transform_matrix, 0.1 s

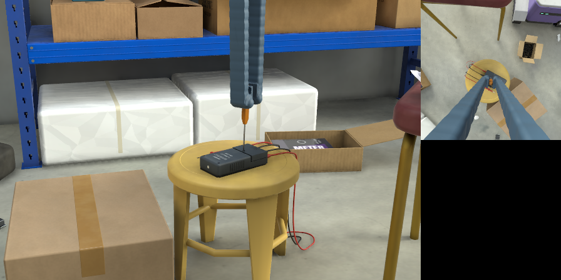R 764 -395 426, -1 0 -100, 4 100 0, 13. Camera 279 608 700, 47 -82 -32, -87 -49 0
matrix: -0.999 0.035 -0.005 0.764 0.035 0.999 -0.004 -0.395 0.005 -0.005 -1.000 0.426; gripper: 0.013

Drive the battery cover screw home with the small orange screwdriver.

matrix: -0.926 0.376 0.001 0.765 0.376 0.926 -0.001 -0.393 -0.001 0.000 -1.000 0.422; gripper: 0.007
